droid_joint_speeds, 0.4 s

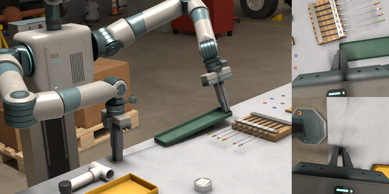R joints 83 24 -91 115 -97 92 6, 503 -55 13, -1 -4 -100, 100 -9 0, 15. L joints -38 118 17 116 -97 48 39, 560 476 60, 30 5 -95, -13 -99 -9, 2. Torso joints 664. Camera 1778 -960 747, -73 61 -31, 65 76 -6

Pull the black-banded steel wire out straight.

[0.01, 0.28, 0.16, 0.20, 0.06, -0.14, -0.10, 0.85, 0.00, 0.00, 0.00, 0.00, 0.00, 0.00, 0.00, 1.00, 0.000]
